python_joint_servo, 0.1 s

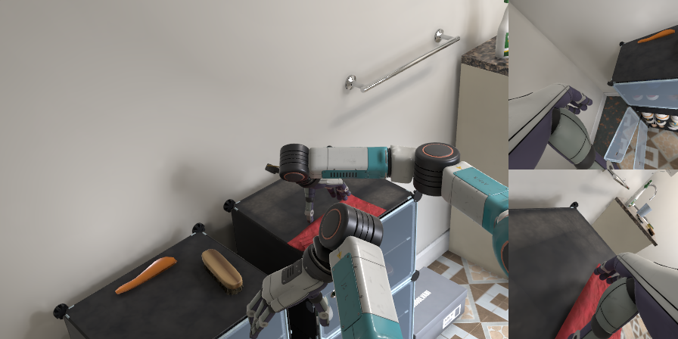R joints 86 69 -77 67 53 -114 115, 457 -640 37, -5 2 -100, -59 -80 1, 93, tips 15 -10 122, 21 103 119, 4 105 123, -13 106 120, -28 102 98. L joints 118 20 -81 101 77 -96 79, 519 -33 248, 0 0 -100, -100 0 0, 93, tips 15 10 122, 21 -103 119, 4 -105 123, -13 -106 119, -28 -102 98. Torso joints 321. Camera 446 761 1057, 11 -84 -54, -99 -6 -10
right.servo_j([1.503, 1.207, -1.338, 1.172, 0.930, -1.986, 2.015])
right.gripper.move(0.093)
right.move_thumb(0.015, -0.010, 0.122)
right.move_index(0.021, 0.103, 0.119)
right.move_middle(0.004, 0.105, 0.123)
right.move_ring(-0.013, 0.106, 0.120)
right.move_little(-0.028, 0.102, 0.098)
left.servo_j([2.063, 0.355, -1.421, 1.770, 1.340, -1.673, 1.385])
left.gripper.move(0.093)
left.move_thumb(0.015, 0.010, 0.122)
left.move_index(0.021, -0.103, 0.119)
left.move_middle(0.004, -0.105, 0.123)
left.move_ring(-0.013, -0.106, 0.119)
left.move_little(-0.028, -0.102, 0.098)
torso.move(0.321)

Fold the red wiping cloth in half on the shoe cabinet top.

right.servo_j([1.465, 1.206, -1.336, 1.176, 0.939, -1.958, 2.037])
right.move_middle(0.004, 0.104, 0.123)
right.move_little(-0.028, 0.101, 0.098)
